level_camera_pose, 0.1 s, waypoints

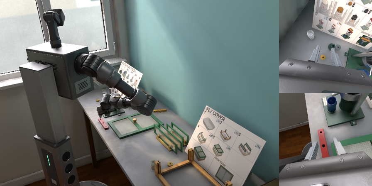R -319 930 1718, -24 80 55, 91 0 41, 50. L -426 857 2125, 55 74 38, 57 0 -82, 34. Base. Camera 1002, -3 41 91, 100 7 0
R420732680476580555591500541050 L393714781555574538557500418034 B500500500

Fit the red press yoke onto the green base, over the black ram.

R417733678475580555591500542050 L394714781555575537556500417034
